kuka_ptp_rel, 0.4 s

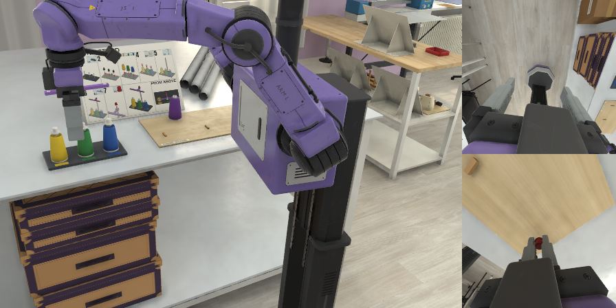R joints 146 58 -105 100 82 -61 -118, -99 -653 944, 0 -1 -100, -34 -94 1, 15. L joints 151 -4 19 63 28 -107 53, 554 114 1288, 0 0 -100, 0 -100 0, 94. Torso joints 823. Base. Camera 532 1013 1689, -29 -83 -48, -95 31 4

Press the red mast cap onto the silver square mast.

R: PTP_REL {A1 -4.81, A2 -16.08, A3 9.32, A4 9.86, A5 -4.44, A6 1.92, A7 11.06}
R: GRIP(0.4)
L: PTP_REL {A1 0.31, A2 0.08, A3 0.01, A4 0.41, A5 -0.07, A6 0.20, A7 -0.08}
